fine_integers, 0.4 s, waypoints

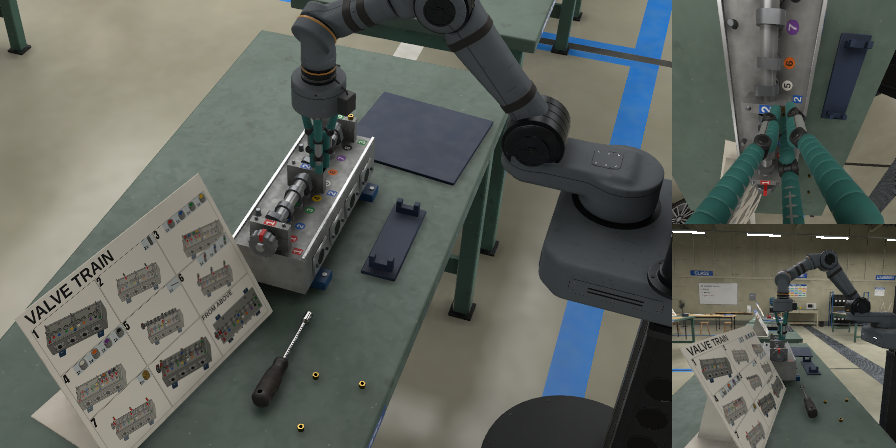R 613 24 173, 0 -1 -100, -67 -74 0, 9. Base. Camera 58 1404 1320, 27 -70 -66, -93 -36 1
61314,2353,17281,29252,-11322,52,946,0,0,0

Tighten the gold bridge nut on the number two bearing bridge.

61221,2316,17287,29154,-11751,-37,0,2,-1,0
